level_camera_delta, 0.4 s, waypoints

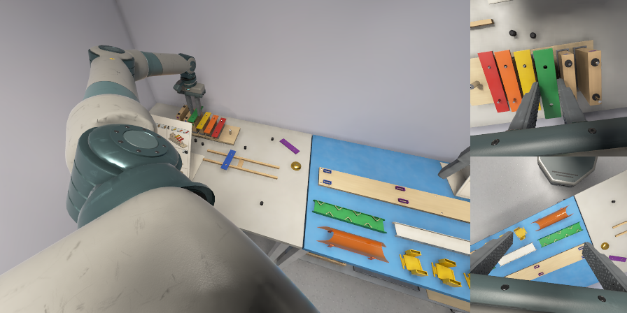R 423 280 127, 0 100 0, -63 0 78, 128. L -210 647 790, 0 100 1, -95 0 30, 32. Base. Head 51 52. Camera 1548, 0 80 61, 100 0 0

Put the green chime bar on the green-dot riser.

R500500500 L500507501500499500499 B500500500
